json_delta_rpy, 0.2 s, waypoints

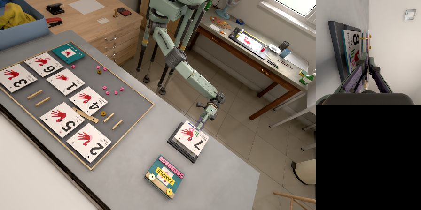R 641 615 858, 99 -2 -15, 15 0 99, 1. Base. Camera 1180 486 1554, -58 -14 -80, -56 79 26

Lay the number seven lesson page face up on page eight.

{"arm": {"position": {"x": -0.1, "y": 0.2, "z": -23.5}, "rotation": {"roll": 0.4, "pitch": -0.3, "yaw": 0.4}, "grip": 0.00}, "base": {"forward": 0.0, "left": -0.3, "turn_left": 0.0}}
